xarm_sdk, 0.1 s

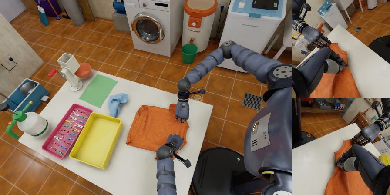R 412 -116 920, 0 0 -100, -26 97 0, 0, tips 13 40 125, 22 49 125, 3 51 126, -13 47 122, -28 49 110. L 404 64 919, 0 0 -100, 17 99 0, 0, tips 15 -40 125, 21 -54 126, 3 -49 125, -12 -47 121, -28 -49 109. Base. Camera 357 332 1879, 29 -45 -84, -92 -36 -12
right.set_servo_cartesian([412.4, -115.9, 919.8, -179.8, 0.0, -164.9])
right.set_gripper_position(0)
right.move_thumb(13.1, 40.2, 124.7)
right.move_index(22.3, 48.5, 125.1)
right.move_middle(3.1, 51.1, 125.7)
right.move_ring(-12.6, 47.1, 121.8)
right.move_little(-27.8, 49.3, 109.5)
left.set_servo_cartesian([404.1, 64.3, 919.0, 180.0, -0.2, 170.1])
left.set_gripper_position(0)
left.move_thumb(15.5, -39.9, 125.2)
left.move_index(21.3, -53.6, 126.5)
left.move_middle(3.0, -49.0, 125.1)
left.move_ring(-12.4, -47.3, 121.2)
left.move_little(-27.8, -48.7, 109.3)
base.move(0.0, 0.0, 0.0)

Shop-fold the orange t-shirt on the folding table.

right.set_servo_cartesian([420.4, -114.6, 941.9, -179.7, 0.9, -164.9])
right.set_gripper_position(5)
right.move_thumb(19.8, 76.3, 105.5)
right.move_index(18.0, 28.6, 115.5)
right.move_middle(4.7, 40.4, 120.0)
right.move_ring(-12.6, 47.8, 121.7)
right.move_little(-27.8, 50.0, 109.5)
left.set_servo_cartesian([412.4, 65.7, 942.2, 179.7, 1.1, 170.1])
left.move_thumb(19.9, -78.0, 104.6)
left.move_index(19.0, -31.7, 116.0)
left.move_middle(4.7, -40.2, 120.4)
left.move_ring(-12.3, -47.5, 121.6)
left.move_little(-27.7, -49.4, 109.3)
